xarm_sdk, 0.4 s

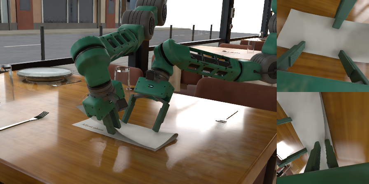R 517 -80 11, -41 3 -91, 91 -8 -41, 16. L 429 -49 17, 58 -5 -81, -8 -100 0, 104. Base. Camera 1216 404 333, -84 -49 -24, -52 86 4
right.set_servo_cartesian([516.6, -80.3, 10.6, -155.6, 0.1, 85.1])
right.set_gripper_position(127)
left.set_servo_cartesian([429.4, -49.4, 17.5, 180.0, -35.8, -4.8])
left.set_gripper_position(849)
base.move(0.0, 0.0, 0.0)

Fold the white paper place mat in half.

right.set_servo_cartesian([521.5, -83.0, 34.7, -157.4, 0.3, 85.1])
right.set_gripper_position(405)
left.set_servo_cartesian([427.1, -48.3, 12.5, 180.2, -35.1, -4.9])
left.set_gripper_position(850)
base.move(-0.1, 0.0, 0.0)
